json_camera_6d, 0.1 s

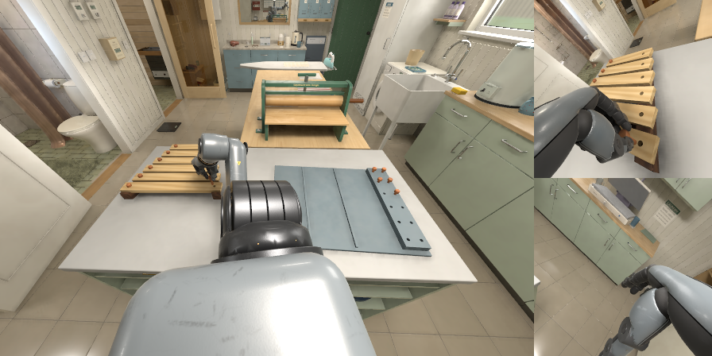R 540 236 114, 0 71 70, 99 -8 9, 96, tips 17 -13 122, 29 106 123, 6 107 125, -18 107 121. L -217 -7 692, 0 71 71, 74 47 -48, 9, tips 17 -35 123, 25 -59 125, 6 -60 124, -14 -43 56. Base. Head 83 45. Camera 588, 0 -71 -70
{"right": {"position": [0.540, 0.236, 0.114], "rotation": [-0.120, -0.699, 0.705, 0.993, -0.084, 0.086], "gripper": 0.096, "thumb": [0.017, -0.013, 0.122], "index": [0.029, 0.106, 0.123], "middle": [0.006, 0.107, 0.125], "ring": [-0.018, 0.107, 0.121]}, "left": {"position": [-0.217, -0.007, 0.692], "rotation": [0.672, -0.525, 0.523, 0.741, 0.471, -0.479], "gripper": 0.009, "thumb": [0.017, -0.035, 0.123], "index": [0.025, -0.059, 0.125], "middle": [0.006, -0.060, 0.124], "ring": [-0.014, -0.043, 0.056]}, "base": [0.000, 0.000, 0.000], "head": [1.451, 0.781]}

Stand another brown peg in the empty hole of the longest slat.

{"right": {"position": [0.540, 0.236, 0.115], "rotation": [-0.120, -0.699, 0.705, 0.993, -0.084, 0.086], "gripper": 0.096, "thumb": [0.017, -0.013, 0.122], "index": [0.029, 0.106, 0.124], "middle": [0.006, 0.107, 0.125], "ring": [-0.018, 0.107, 0.121]}, "left": {"position": [-0.214, -0.004, 0.696], "rotation": [0.672, -0.522, 0.526, 0.741, 0.467, -0.483], "gripper": 0.000, "thumb": [0.018, -0.047, 0.119], "index": [0.025, -0.054, 0.123], "middle": [0.006, -0.053, 0.121], "ring": [-0.013, -0.043, 0.056]}, "base": [0.000, 0.000, 0.000], "head": [1.450, 0.781]}
